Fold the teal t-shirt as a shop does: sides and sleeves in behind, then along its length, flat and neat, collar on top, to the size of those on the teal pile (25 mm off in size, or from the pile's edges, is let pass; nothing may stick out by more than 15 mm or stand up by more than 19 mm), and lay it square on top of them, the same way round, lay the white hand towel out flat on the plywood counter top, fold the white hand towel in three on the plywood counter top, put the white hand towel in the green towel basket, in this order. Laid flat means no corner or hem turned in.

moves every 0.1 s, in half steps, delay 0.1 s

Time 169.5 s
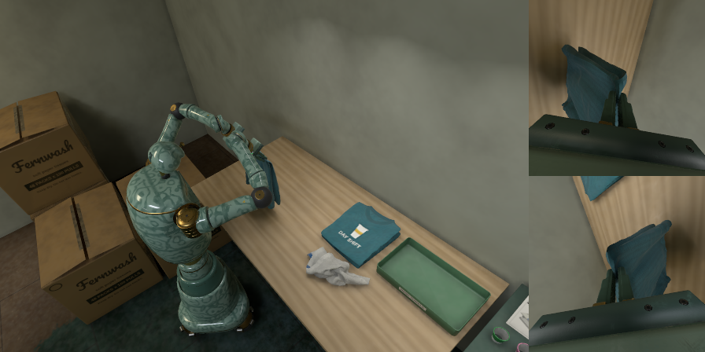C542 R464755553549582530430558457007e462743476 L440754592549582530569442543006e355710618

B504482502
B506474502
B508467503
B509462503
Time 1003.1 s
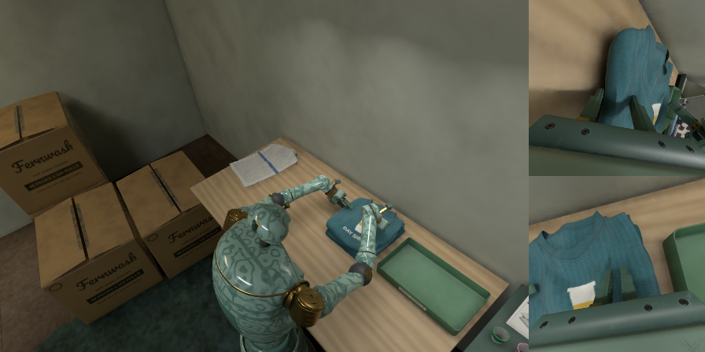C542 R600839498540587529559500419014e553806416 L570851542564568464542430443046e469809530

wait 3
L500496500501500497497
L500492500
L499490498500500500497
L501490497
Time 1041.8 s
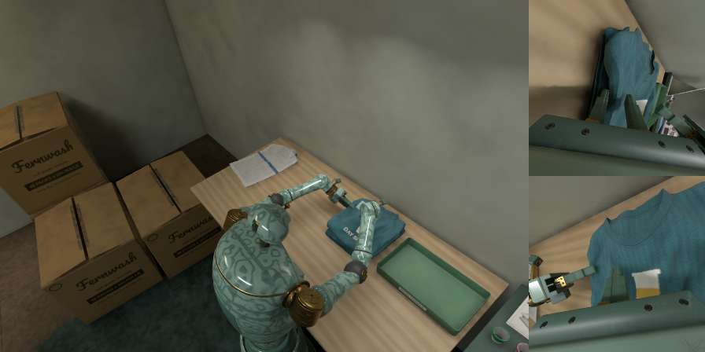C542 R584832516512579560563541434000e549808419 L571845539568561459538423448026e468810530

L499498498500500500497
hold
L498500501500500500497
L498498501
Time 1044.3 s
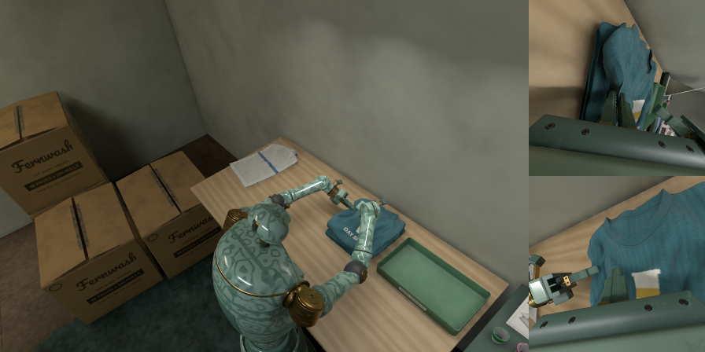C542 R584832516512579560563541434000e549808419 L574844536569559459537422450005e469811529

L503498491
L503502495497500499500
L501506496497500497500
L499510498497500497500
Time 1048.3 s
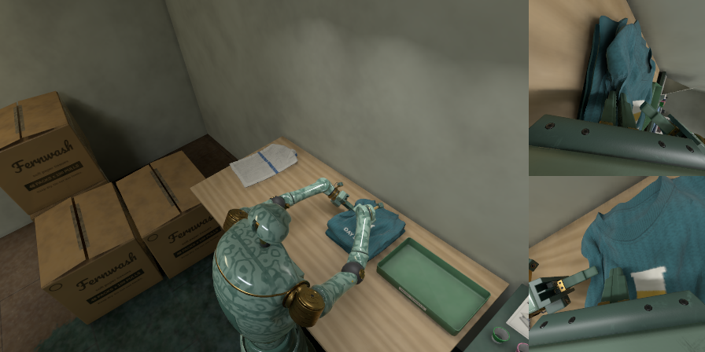C542 R583840518516580559560539430000e546811420 L575846534571556457535419453005e470812527

R509476482 L497492499
R510476478 L498494501
R510480478e503504491
R511482480e504504492 L499496503
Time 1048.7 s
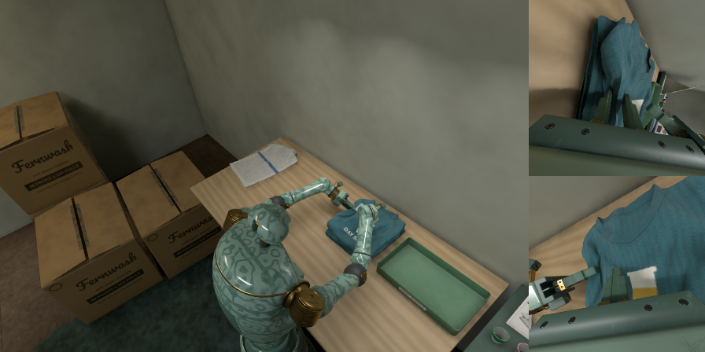C542 R585835514516579559560539430000e548811418 L574845535571556457535419453020e470812528

R510482478497500499500 L497494503
R512484471495502497500 L490492509503500501500
R513484467492504496500 L484486517506502505500
R512484463491506497500 L481484520508502506500
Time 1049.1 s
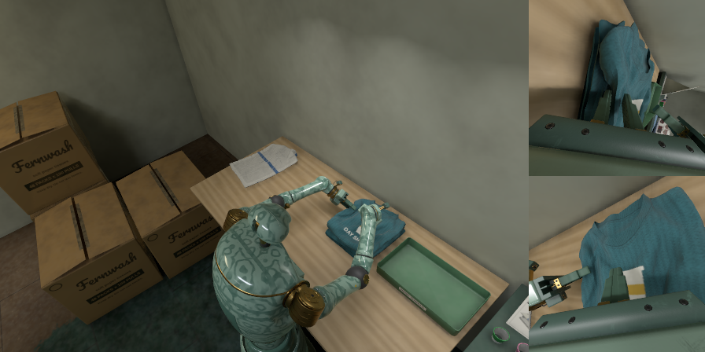C542 R587832508518581556559536428000e550812415 L573844537570558457536421451020e469811529

R513484462488506495500 L481484519508500506500e483484520
R512484463488504495500 L481484519508500504500
R512484463491504497500 L479484521508500506500
R517484461491504497500 L475482520511500509500
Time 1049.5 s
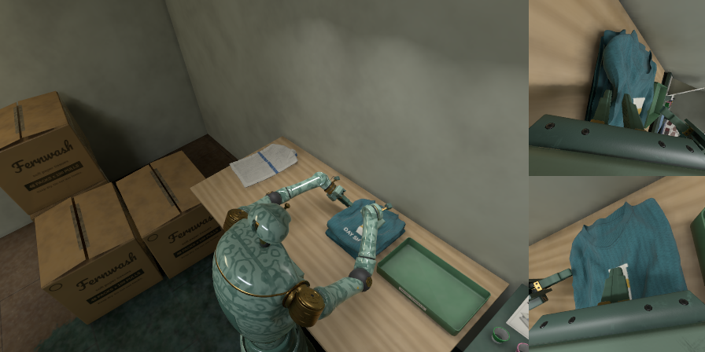C542 R590828499523584548557528423000e553811412 L568840541567563461539425446020e465808533

R519484461491500497500 L469476520514500510500
R519484459491498497500 L466472519514500510500
R519484459491500497500 L464472519516500512500
R521484458491500497500 L466474519516500512500
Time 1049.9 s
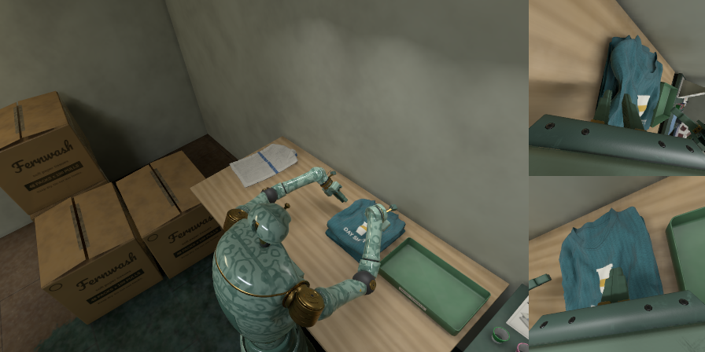C542 R595825491525587542558521421000e556810408 L561835546561573469545436438020e460804538

R519484461491500499500 L469474520516500512500
R518486463491500499500 L471474513516500512500
R514488464493498498500 L474470504520500511500
R513488467496500499500 L477470501520500511500
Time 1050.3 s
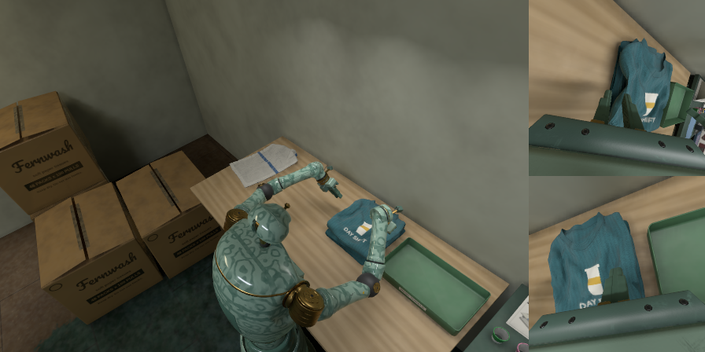C542 R599822482527589537559515421000e559809404 L555829549555581480550449431020e456799542

R513488467496500499500 L479470500520498511500
R513488467494500500500 L479470500520498511500
R511488467494500500500 L477470501520498511500
R511486469496500499500e505498490 L477472501520498511500
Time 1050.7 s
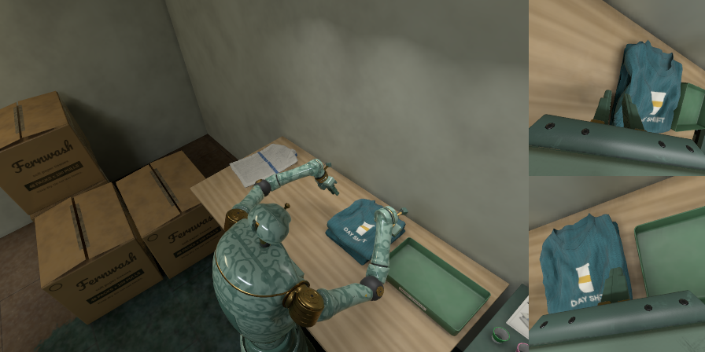C542 R602820475527590534559512420000e561808401 L550823549549587494555464425020e454794544

R511488469496500499500 L480472502520500511500
R507494481 L485482500513500507500
hold
hold
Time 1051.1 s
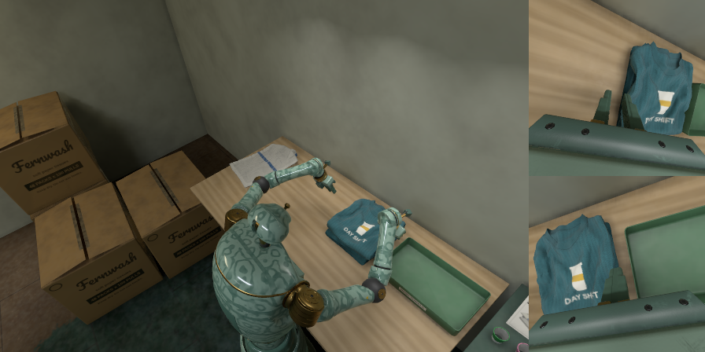C542 R603818471527591532559511420000e561808399 L547819549544590503557474422020e453791545

L500498500
R499498498
hold
L499498498
L501498497
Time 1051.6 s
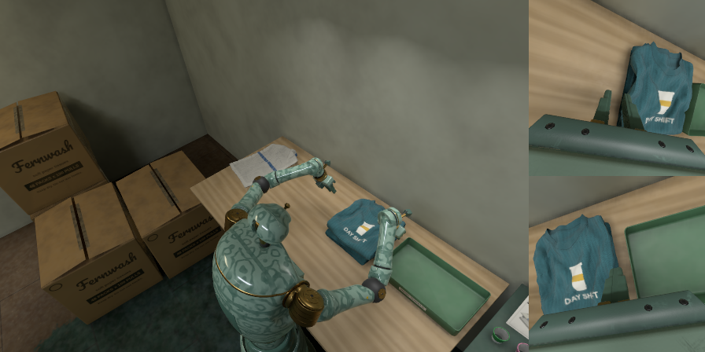C542 R603818471527591532559510420000e561808399 L547819549544590503557474422020e453791545

hold
hold
hold
R500524519501500496500 L529522485506500500480
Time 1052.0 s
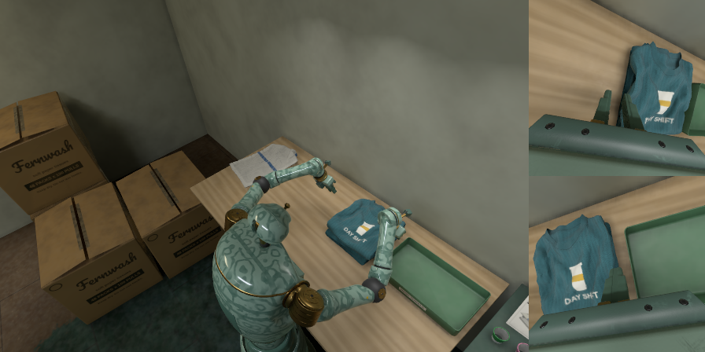C542 R603818471527591532559510420000e561808399 L548819549544590503557474422020e454791545

R499548538500500494500 L559546469511498501500
R499560544500500494500 L574556462513498500500
R499556544502500493500 L572554463515498500500
R497556543502500493500 L570552462514498498500
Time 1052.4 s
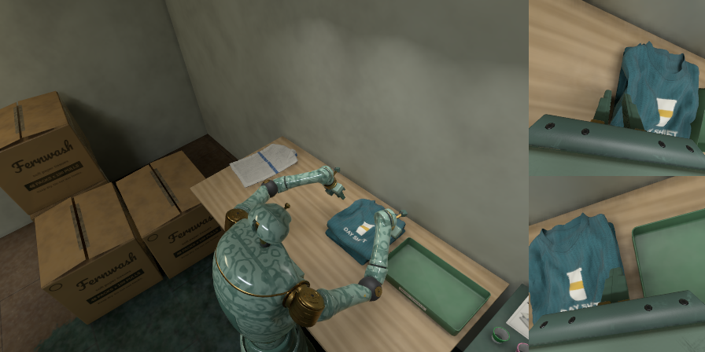C542 R603830480531589532559508420000e558811403 L562830542543589511558481421019e467795538

R495556539502500493500 L567552465514498498500
R498556526 L542554479
R499554509 L514554491504500499500
R496550501 L499550498
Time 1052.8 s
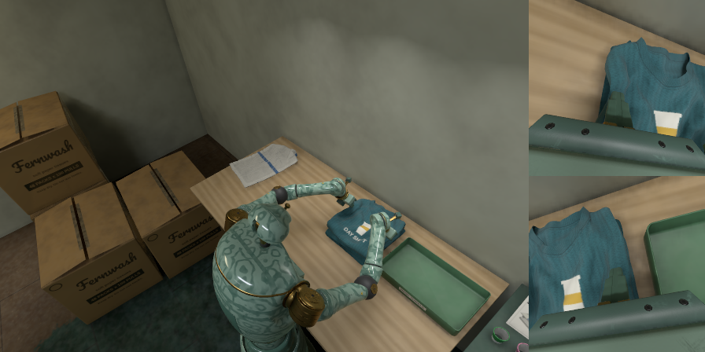C542 R603842486534588532559507420000e555814405 L571842537544588517559486420000e475800530

R497544499 L497544499
R499524498 L499526498
R499502498 L499502498
R500456500 L500456500
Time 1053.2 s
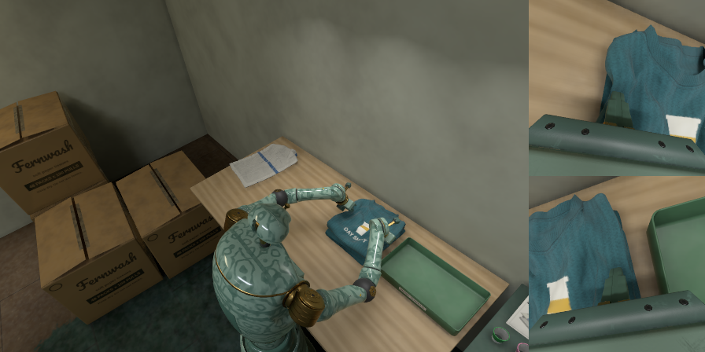C542 R603848486534588533560507420000e554816404 L571848537544588517559486420000e475803529

R500422506 L503422501
R492440540505502494500 L514440510503500495500
R484476578507502489500 L527478519506498492500
R484496597509500487500 L535498525507498489500
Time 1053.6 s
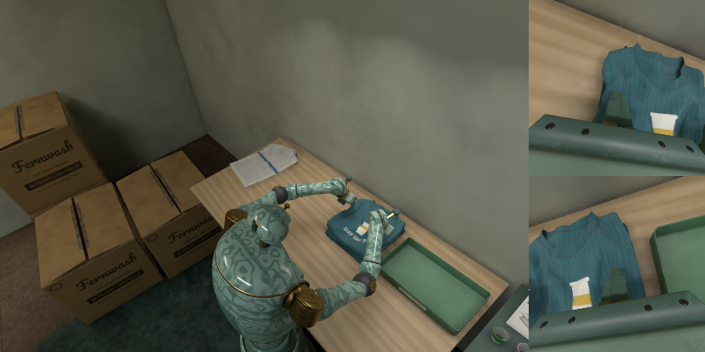C542 R602837494537586535559507420000e554810411 L575837539547586519559486420000e477798530

R486500590509500487500 L532502523509498489500
R490520555508502491500 L519520513
R495542518 L505542503
R498552501 L501550497
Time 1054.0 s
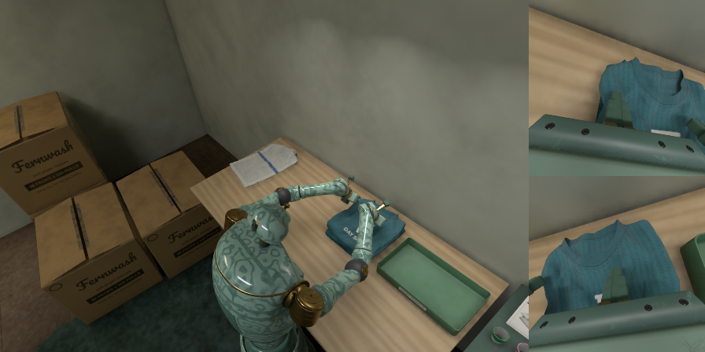C542 R600842507543582538559507419000e549806420 L579842543550583523559486420000e479800527

R499544498 L499544498
R497526499 L498524501
R498500501 L497500499
R500456500 L499456498
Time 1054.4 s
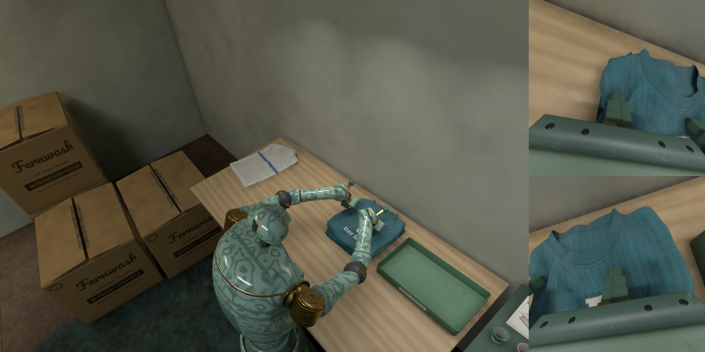C542 R600847507543582538559507419000e548808419 L579848543550583523559486420000e479802526

R501422502499500498500 L495424497e496464520
R509440516502500493500 L467442481494502508500
R518480532507500489500 L439482460488504516500
R523500539509500489500 L429500455485504519500
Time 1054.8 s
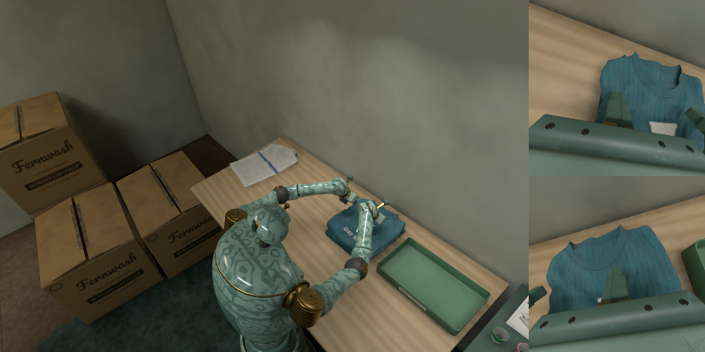C542 R602837511546579540559506420000e549803422 L573837538546587519558486420000e475797531

R521504535509502489500 L432506456485502519500
R514520519506502492500 L458524471490502514500
R504542507 L484546488
R501552502 L499552496
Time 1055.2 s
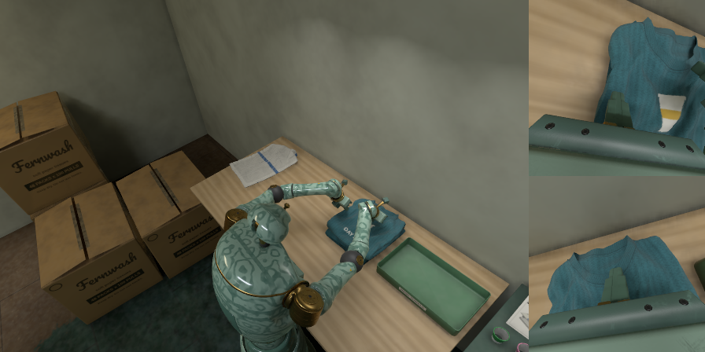C542 R605842516551575543559506419000e545799427 L563842532538592512558486420000e471800533

R500546500 L499544498
R499524498 L497526499
R497498499 L497500499
R499458498 L499456498
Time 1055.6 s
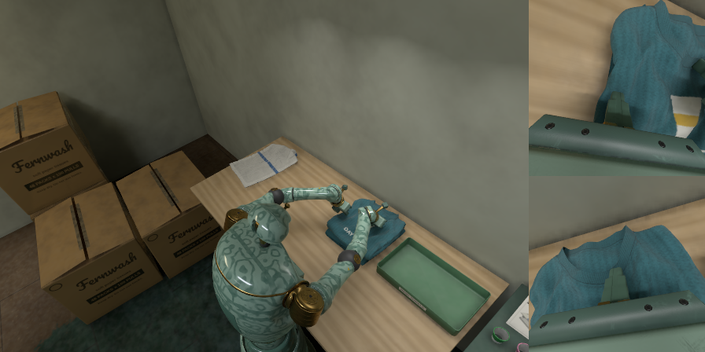C542 R605847516551575543559506419000e544800428 L563848532538592512558486420000e470803532

R499424498 L500424500
R499440498 L500440500
hold
hold
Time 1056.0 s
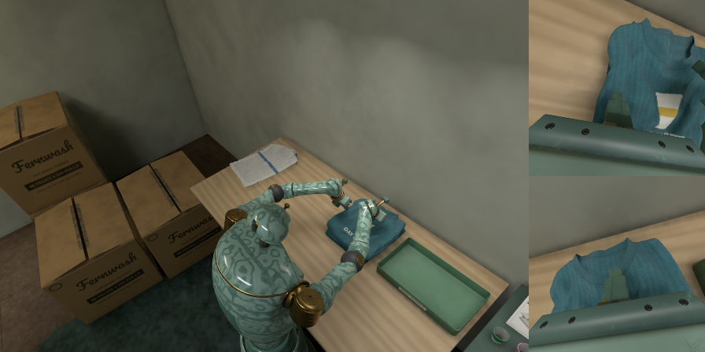C542 R605837516551575543559507419000e546799427 L563837532538592512558486420000e471798534

R500498500 L500500500
hold
R499496496502500499540 L497496499500500500540
R498492482501498502540 L491492505499500498540
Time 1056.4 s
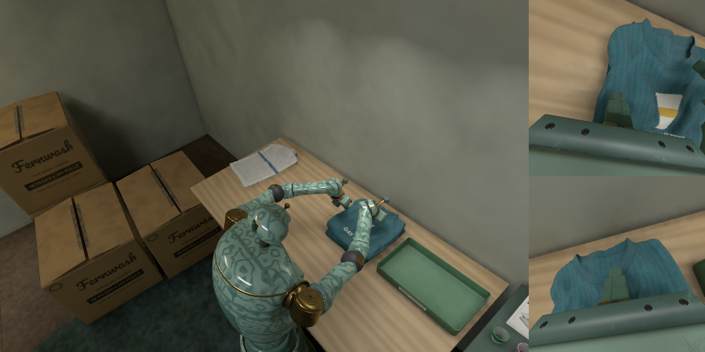C542 R605836516551574544559507420014e547799426 L563837532538592511558486420000e471798534

R499486463497498505540 L485484511499500498540
R498478446496500508520 L478478515497498499530
R498474438494500508500 L473476521497498497500
R498472432493498511500 L470472524496500495500
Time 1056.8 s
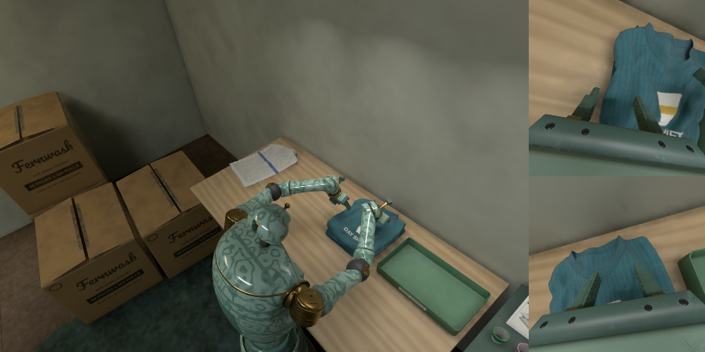C542 R605832505547578542559508420060e552806417 L559833536540591511559484421060e466797538

R496470426493498513500 L468470525496500495500
R496468420493500513500 L468468525497500497500
R497466417493500513500 L466468525497500497500
R498466419491498513500 L467468527496500495500
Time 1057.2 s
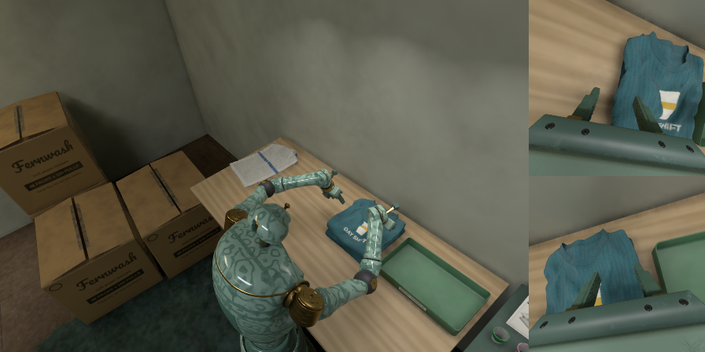C542 R604825488539583539559509420060e557810406 L552826542543590508558480421060e458794542

R497468421491498513500 L468470525496500495500
R498470427493500513500 L469470522497500497500
R498474434495500510500 L473474521497500497500
R497478444494498508500 L478478517497500497500
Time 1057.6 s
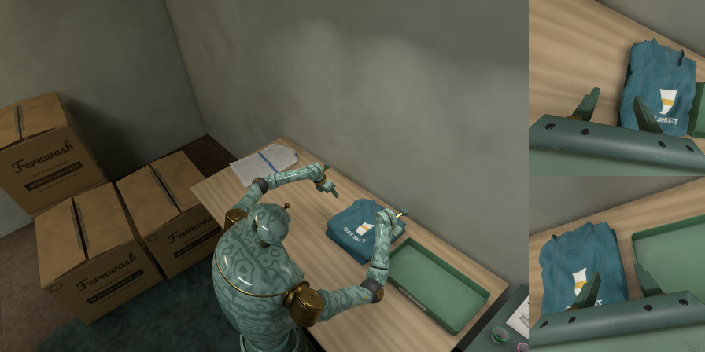C542 R604819472532588535559511420060e561810398 L545820547546589506557476422060e450792546

R498482454494498508500 L481482514
R498490473 L490488509
L497496503
hold
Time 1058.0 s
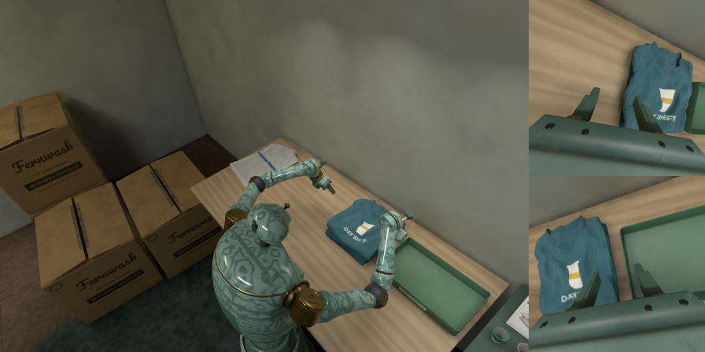C542 R603817466529590534560511420060e562809394 L543818549547588505557475422060e448791546

hold
hold
hold
R500498500 L499510496493500498484
L496522493488500495500
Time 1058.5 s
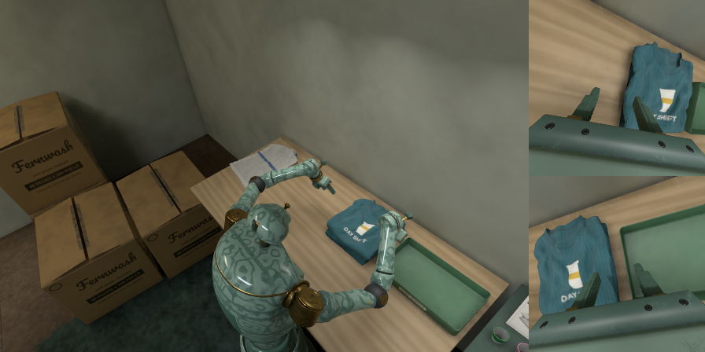C542 R603817466529590533559511420060e562809394 L543818549547588505557474422060e448792546

L495528491486502494500
L496532489484502495500
L498536488481502493500
L500536485479504494500
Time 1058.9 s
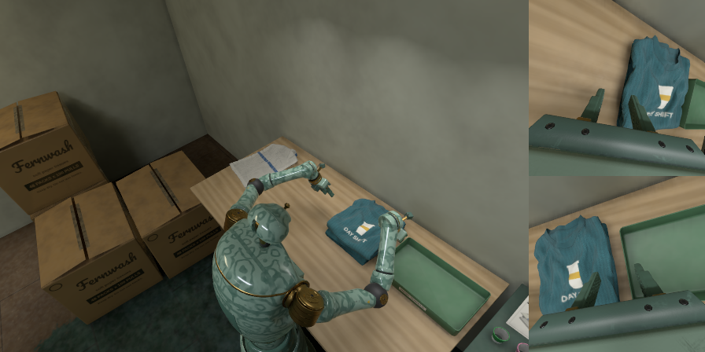C542 R603817466529590533559511420060e562809394 L542825547550586494555463425044e444797546

L499538484479504492500
L503538482476504491500
L505540482476504491500
L506540479474504491500
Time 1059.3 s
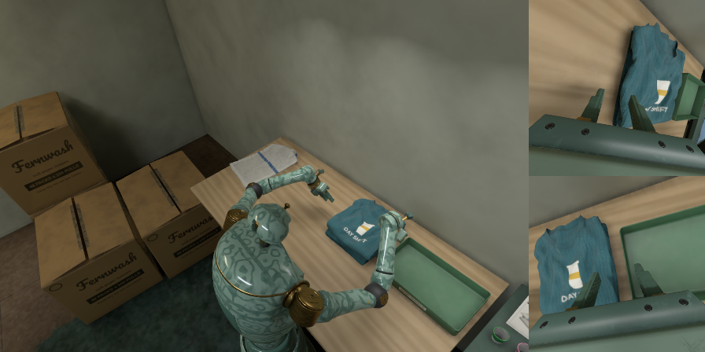C542 R603817466529590533559511420060e562809394 L543834544555581478550447431044e442803544

L506540477475504493500
L510536478477504493500
L514536477486502494500
L515536474492500496500
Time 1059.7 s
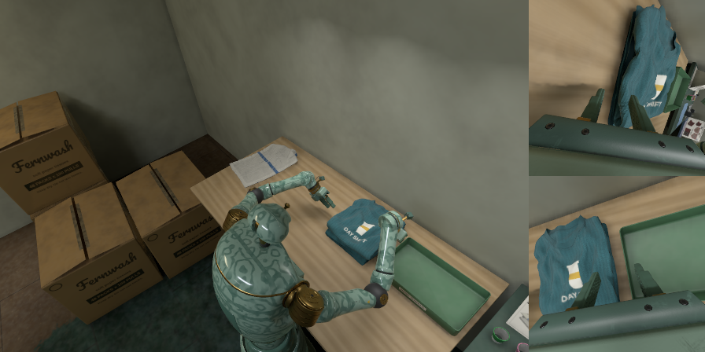C542 R603817466529590533559511420060e562809394 L545843539558572462545433441044e443810541

L516532472497500497500
L517526474497500497500
L516518476497500497500
L516510478
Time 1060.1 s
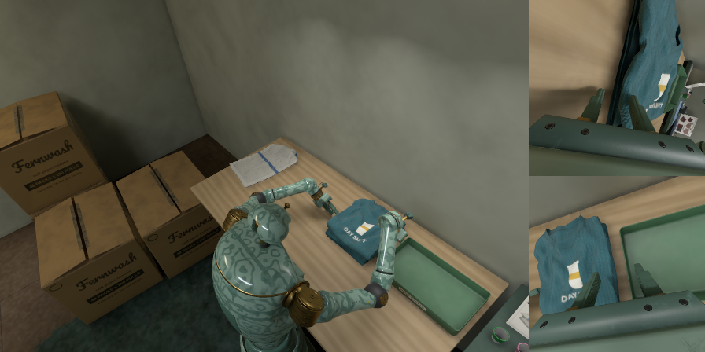C542 R603817466529590533559511420060e562809394 L549849533560569460543430443044e446814538

L513504481
L509498482
L509496487
L507494489
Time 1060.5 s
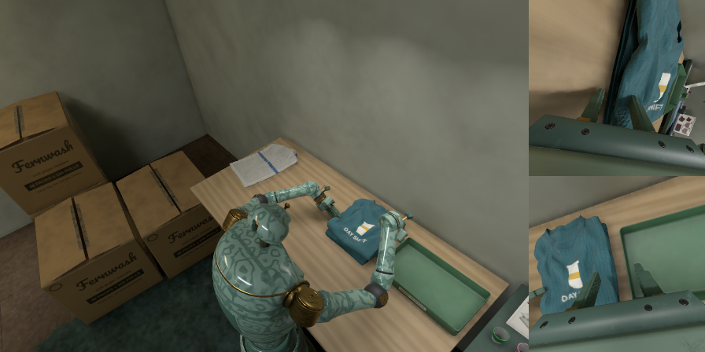C542 R603817466529590533559511420060e562809394 L552850530560569459542430443044e448815537

hold
hold
hold
hold
hold
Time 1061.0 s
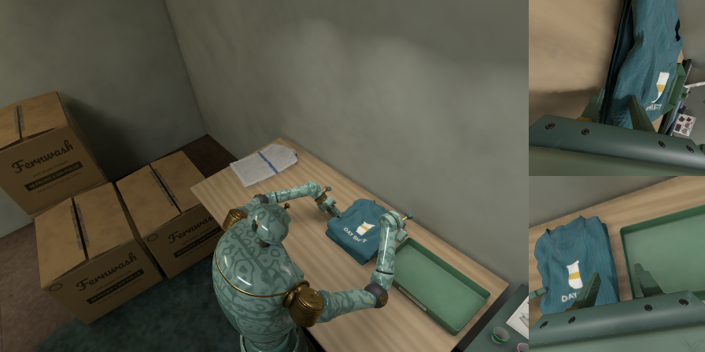C542 R603817466529590533559511420060e562809394 L552850529560569459542429443044e448815536

L498500501
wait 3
L501496497499500498497
L503492495
L504490492500500500497
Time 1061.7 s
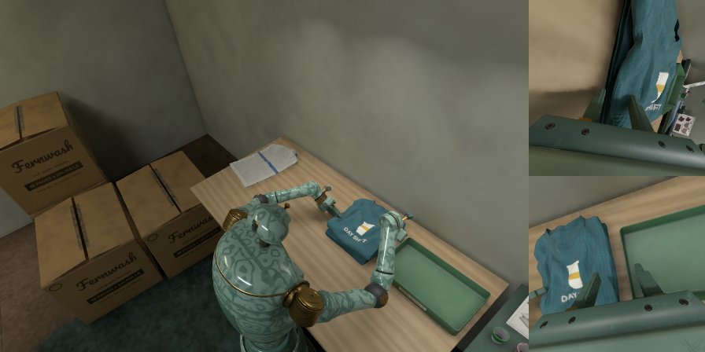C542 R603817466529590533559511420060e562809394 L553849528561568459542429443041e448815536

L505490494
L505490494500502500497
L503490495
L501494496500500500497
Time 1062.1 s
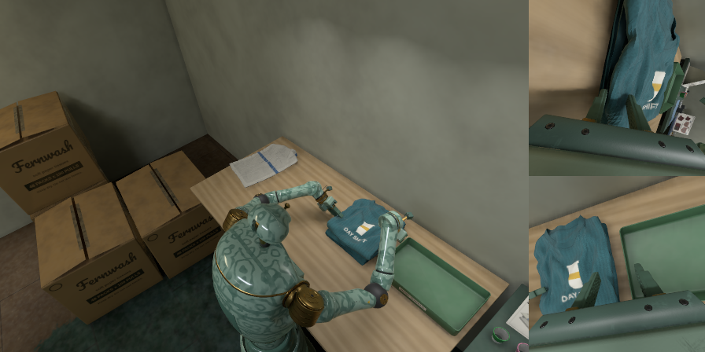C542 R603817466529590533559511420060e562809394 L554847527560568459542429443034e449814537

hold
L500498500500500500497
hold
L499500498500500500497
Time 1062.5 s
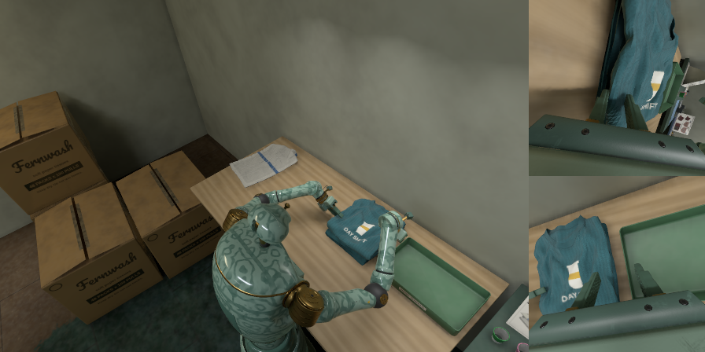C542 R603817466529590533559511420060e562809394 L554847527560568459542429443029e450814537

L497500499
L497498499500500500497
hold
L500500500500500500497
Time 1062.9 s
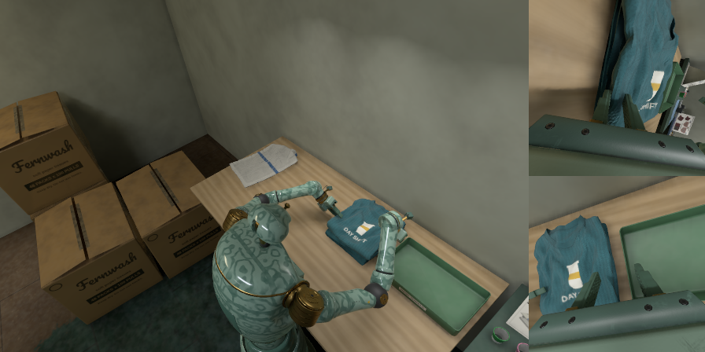C542 R603817466529590533559511420060e562809394 L554847527560568459542429443023e449814537

hold
L499498498500500500497
hold
L500498500500500500497
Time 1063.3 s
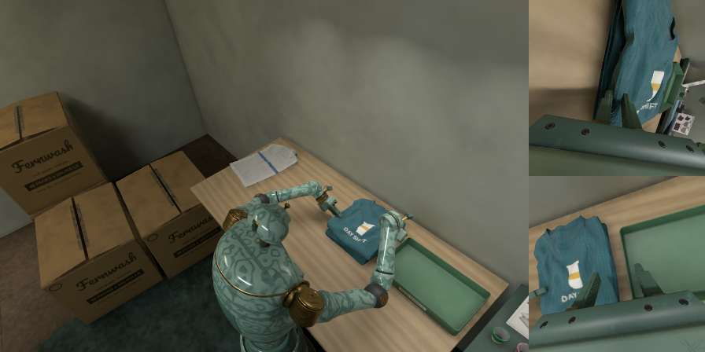C542 R603817466529590533559511420060e562809394 L554847527560568459542429443017e449814537

hold
L498500501500500500497
L497500499
L499498498500500500497
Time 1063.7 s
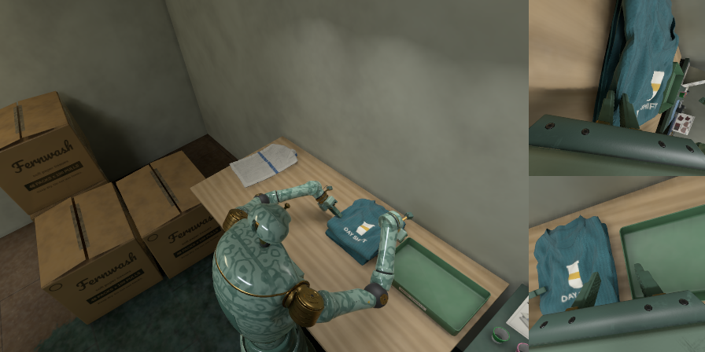C542 R603817466529590533559511420060e562809394 L554847527560568459542429443011e449814537

hold
L500498500500500500497
Le497494505
hold
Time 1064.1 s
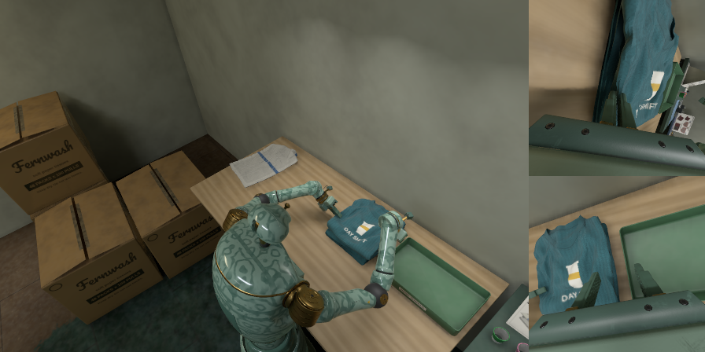C542 R603817466529590533559511420060e563809394 L554847527560568459542429443004e450814537

hold
hold
L501498496497500499506
L504498492497500497500
L505498490496500495500
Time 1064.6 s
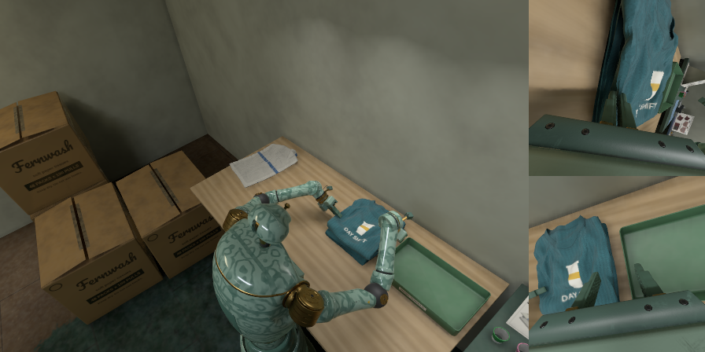C542 R603817466529590533559511420060e563809394 L554847526561568458541428444005e450814537

L505496490496500495500
L505496490495500497500
L505498490495500497500
L505498490496500495500
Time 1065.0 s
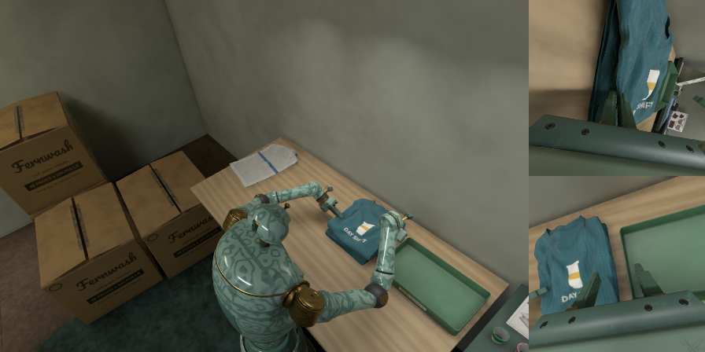C542 R603817466529590533559511420060e563809394 L556847525562564456539425447005e450815536

L505498490496500495500
L502502493494500495500
L501506497492500496500
hold
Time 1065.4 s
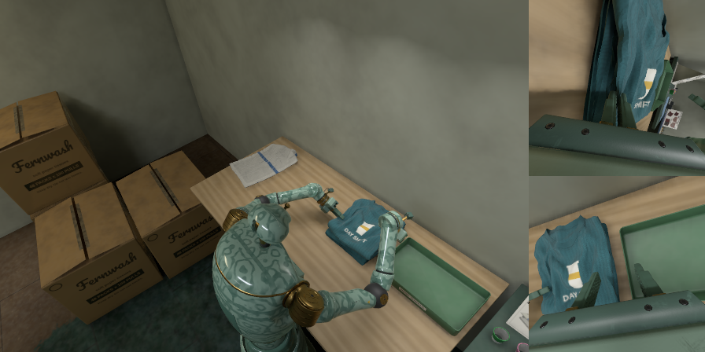C542 R603817466529590533559511420060e563809394 L556847523565561453537422449005e450817535

L499502498
L499500498
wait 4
L501498497
hold
